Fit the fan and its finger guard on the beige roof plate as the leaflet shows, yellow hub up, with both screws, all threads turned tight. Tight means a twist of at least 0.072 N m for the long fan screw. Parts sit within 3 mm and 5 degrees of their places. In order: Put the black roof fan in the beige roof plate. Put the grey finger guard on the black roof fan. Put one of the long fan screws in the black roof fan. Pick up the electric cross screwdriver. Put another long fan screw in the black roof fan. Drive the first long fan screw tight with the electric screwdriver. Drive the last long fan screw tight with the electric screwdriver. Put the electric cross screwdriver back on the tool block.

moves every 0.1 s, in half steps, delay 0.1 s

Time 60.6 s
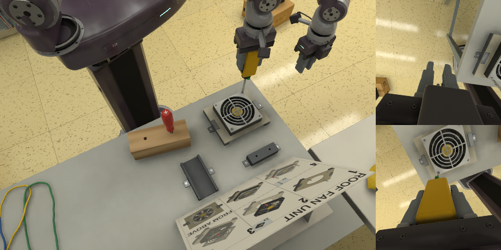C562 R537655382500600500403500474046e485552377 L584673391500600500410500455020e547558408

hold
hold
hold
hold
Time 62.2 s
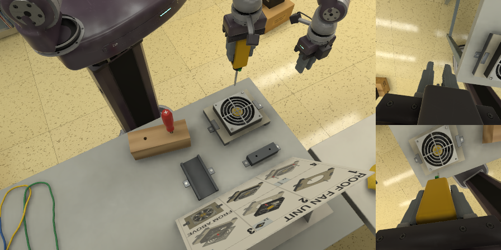C562 R525642381501600500403501474046e473536376 L584673391500600500410500455020e547558408

R405448493
R401450490
R399454487
R396462477
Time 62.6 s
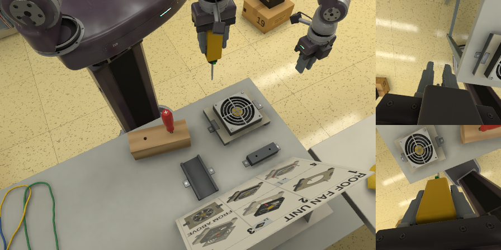C562 R505632379501600500403501474046e457523375 L584673391500600500410499455020e547558408

R399472466501502502500
R403486455
R407498446
R415512437
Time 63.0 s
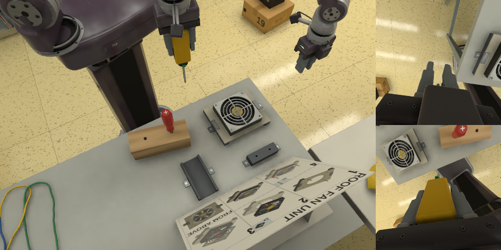C562 R487628372501600501403501475046e444517372 L584673391500600500410500455020e547558408

R422522429
R428532423
R434538422
R440540423496502502500
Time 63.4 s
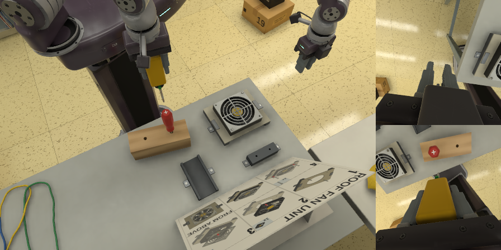C562 R471634357501600502403501475046e437516366 L584673392500600500410500455020e547558408

R443540424
R447536433
R455532443
R469532460
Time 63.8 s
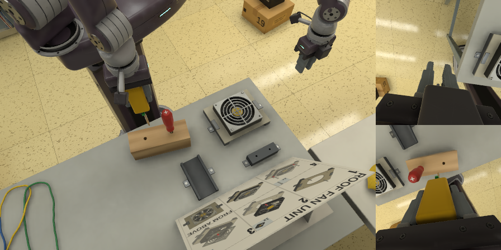C562 R459643342501600501403501476046e439521355 L584673391500600500410500455020e547558408

R480532477
R489518488
hold
R497498499
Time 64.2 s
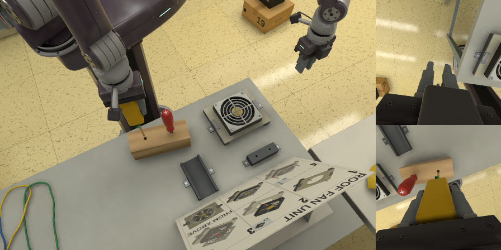C562 R457648339500600500403500476046e441524351 L584673391500600500410500455020e547558408

hold
hold
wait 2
R499500498
hold
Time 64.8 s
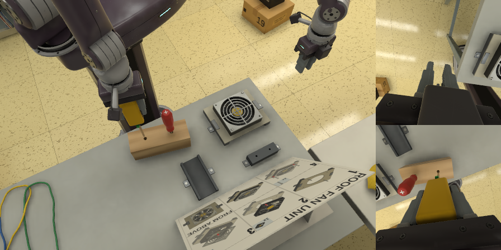C562 R457648339500600500403500476046e441524351 L584673392500600500410500455020e547558408

hold
hold
R498506496
R498514496
R498522496
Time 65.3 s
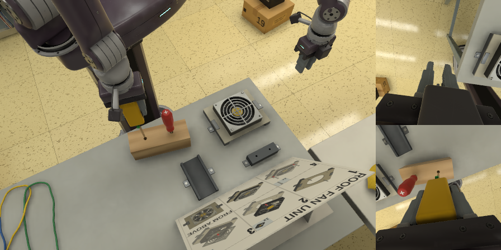C562 R457649338500600500403500476046e441525350 L584673392500600500410500455020e547558408

R499526498
R499534498
R497536499
R497536499
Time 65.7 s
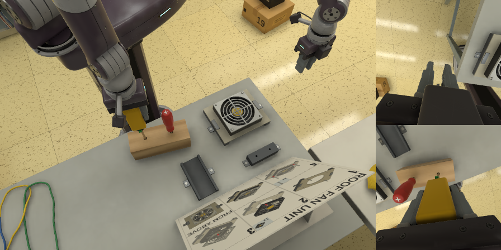C562 R457656338500600500403500476046e447532346 L584673392500600500410500455020e547558408

R497534499
R497528499
R497522499
R497518499
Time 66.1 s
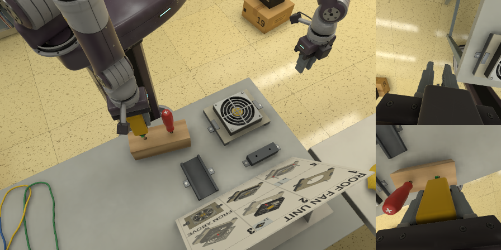C562 R457664338500600500403500476046e449538344 L584673391500600500410500455020e547558408

R497512499
R497504499
R497500499
hold
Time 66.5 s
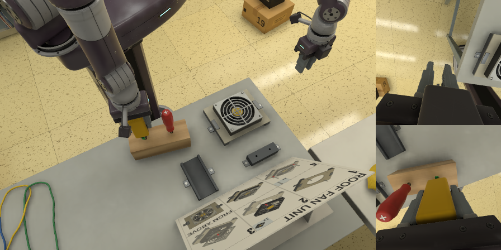C562 R457666338500600500403500476046e448540345 L584673391500600500410500455020e547558408

hold
R499500498500500500518
hold
hold
hold
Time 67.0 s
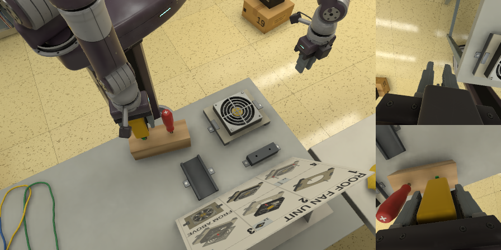C562 R457666338500600500403500476064e449540344 L584673391500600500410500455020e547558408

R496486500
R496462500
R498438501
R497422499
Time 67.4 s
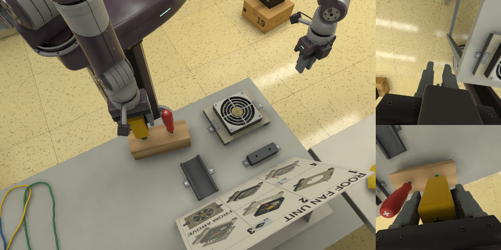C562 R457661338500600500403500476064e446533347 L584673391500600500410500455020e547558408

R497418499
R496420500
R497432499
R497446499
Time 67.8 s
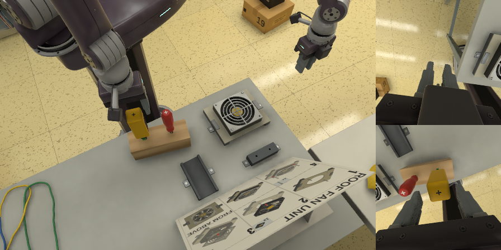C562 R457644338501600500403501476064e435521355 L584673392500600500410500455020e547558408

R499464498
R497484499
hold
hold
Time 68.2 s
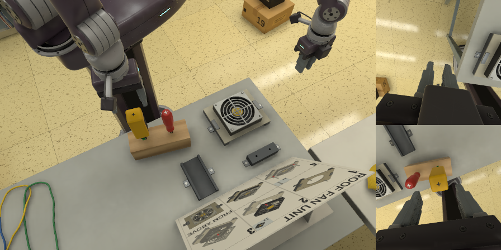C562 R457638338500600500403500476064e432518358 L584673392500600500410500455020e547558408

hold
hold
hold
hold
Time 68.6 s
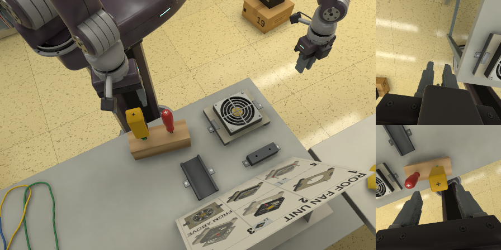C562 R457638338500600500403500476064e432518358 L584673392500600500410500455020e547558408

hold
hold
hold
hold
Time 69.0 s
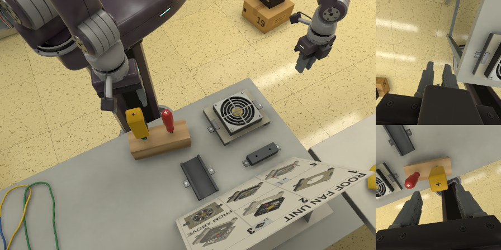C562 R457638338500600500403500476064e432518358 L584673392500600500410500455020e547558408

done
